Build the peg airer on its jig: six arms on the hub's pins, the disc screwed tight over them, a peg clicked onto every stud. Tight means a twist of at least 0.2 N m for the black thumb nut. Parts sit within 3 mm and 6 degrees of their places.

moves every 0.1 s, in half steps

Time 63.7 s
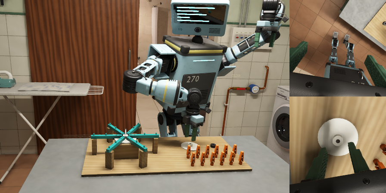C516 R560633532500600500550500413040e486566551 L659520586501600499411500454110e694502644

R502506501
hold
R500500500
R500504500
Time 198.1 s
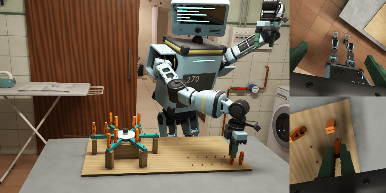C516 R598634492500600500510500400011e542575544 L659520586501600499411500454110e694503644

R500480500
R498474499500502500500
R492472500
R475470499500508500500
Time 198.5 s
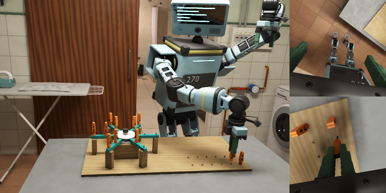C516 R597628492500600500508500400011e540573544 L659520586500600499411500454110e694503644

R455470494500514500500
R431474492500520500500
R411474491502526499500
R400474490502532499500
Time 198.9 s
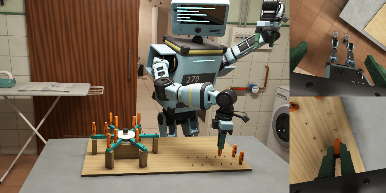C516 R580622490500600500491500400011e526572542 L659520586500600499411500454110e694503644

R395472489500534500500
R394476490501532502500
R392476490502532501500
R394476490502532499500
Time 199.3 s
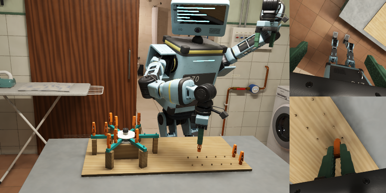C516 R557616488500600501466501406011e507570544 L659520586500600499411500454110e694503644

R394476490500532500500
R394476490500532500500
R394476490500534500500
R395480489501532502500
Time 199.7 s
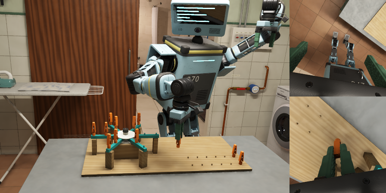C516 R534611486500600500444500417011e492567548 L659520586500600499411500454110e694503644

R394480490501532502500
R394480490500532500500
R394482490500532500500
R406484491500530500500
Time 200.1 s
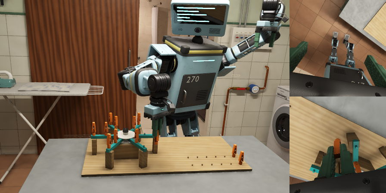C516 R511607484500600501426500433011e482563553 L659520586501600499411500454110e694503644

R423486492500524500500
R446488494501516502500
R468492496501510502500
R485496498
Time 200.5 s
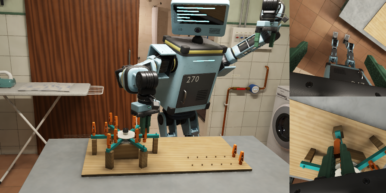C516 R500605483500600501419500442011e478562555 L659520586500600499411500454110e694503644

hold
hold
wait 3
R502500501
hold
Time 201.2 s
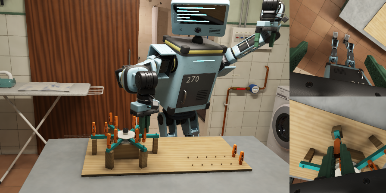C516 R500605483500600501419500441011e478562555 L659520586501600499411500454110e694503644

hold
hold
R501508498
R501514496500502500500
R501518498
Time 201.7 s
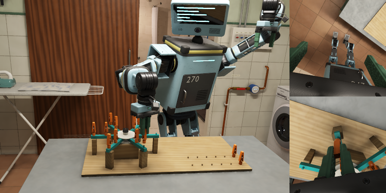C516 R501606483500600501419500442011e478562555 L659520586501600499411500454110e694503644

R501518498
R502516499
R500514500
R500514500
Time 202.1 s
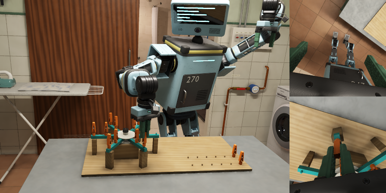C516 R501609483499600501418500442011e478563555 L659520586501600499411500454110e694503644

R500516500
R500520500
R500522500
hold
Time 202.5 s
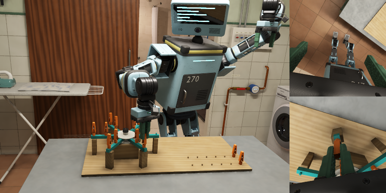C516 R501611483499600500418500442011e478564555 L659520586500600499411500454110e694503644

hold
R500502500
R500494500
R500492500
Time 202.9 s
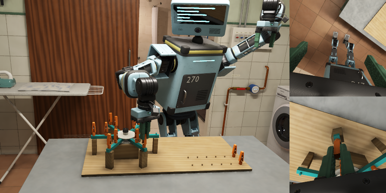C516 R501611483499600501418500442011e478564555 L659520586501600499411500454110e694503643

hold
hold
hold
hold
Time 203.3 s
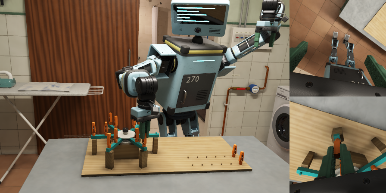C516 R501610483500600501418500442011e478563555 L659520586501600499411500454110e694503644

R499502498
R499504498500500500516
R502504499
hold
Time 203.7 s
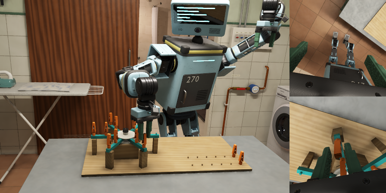C516 R501610482500600501418500442027e479563555 L659520586501600499411500454110e694503644

R500502500
hold
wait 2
R500482500
R500466500
